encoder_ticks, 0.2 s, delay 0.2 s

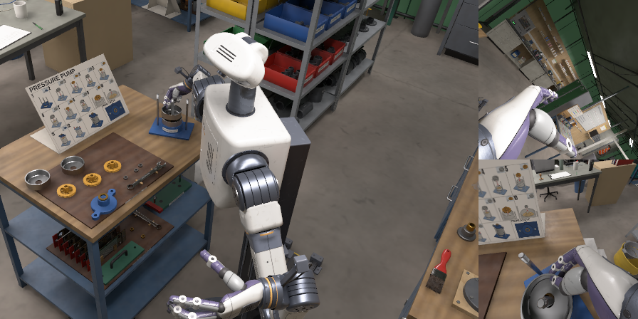R joints -15 45 103 38 45 -77 -17, 91 -816 106, 50 37 -79, 29 -92 -25, 0, tips 19 40 124, 27 51 125, 4 54 124, -10 43 56, -22 42 51. L joints -9 29 88 133 98 -75 77, 291 477 592, 74 -65 16, -66 -75 3, 96, tips 15 12 123, 21 -106 124, 4 -106 125, -13 -107 122, -28 -104 102. Torso joints 903. Base. Camera 437 986 1324, -29 -72 -63, -95 29 11
1873,2563,3216,2479,2556,1177,1855,0,19,40,124,27,51,125,4,54,124,-10,43,56,-22,42,51,1944,2372,3053,3564,3159,1189,2925,96,15,12,123,21,-106,124,4,-106,125,-13,-107,122,-28,-104,102,903,0,0,2048

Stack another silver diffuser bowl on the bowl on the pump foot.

1874,2555,3202,2496,2546,1191,1848,0,24,70,108,20,37,118,5,41,117,-10,43,56,-22,42,51,1944,2372,3053,3563,3160,1189,2924,96,15,12,123,21,-106,124,4,-106,125,-13,-107,122,-28,-104,102,903,0,0,2048
